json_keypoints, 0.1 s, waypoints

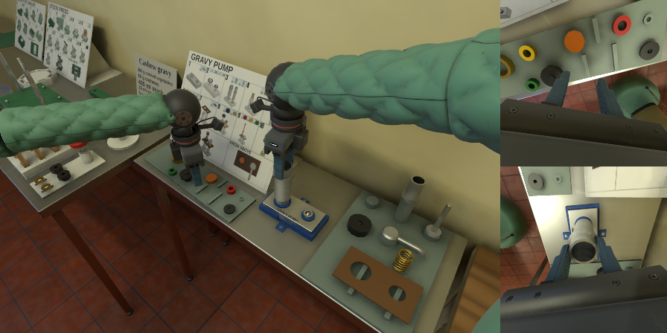R 838 -347 150, 0 0 -100, 93 -37 0, 42. L 866 -108 67, 0 0 -100, -87 -49 0, 44. Base. Camera 310 -368 637, 72 14 -68, 16 -99 -3
{"right": {"points": [838.3, -346.5, 270.4, 809.4, -335.4, 150.4, 866.7, -358.3, 150.4]}, "left": {"points": [865.9, -108.1, 187.3, 838.2, -123.7, 67.3, 894.2, -92.5, 67.4]}, "base": [0.0, 0.0, 0.000]}

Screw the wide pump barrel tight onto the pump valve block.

{"right": {"points": [837.2, -346.8, 258.4, 813.1, -337.3, 138.4, 861.0, -357.0, 138.4]}, "left": {"points": [865.4, -107.7, 188.2, 837.8, -123.5, 68.2, 893.5, -91.8, 68.3]}, "base": [0.0, 0.0, -0.001]}
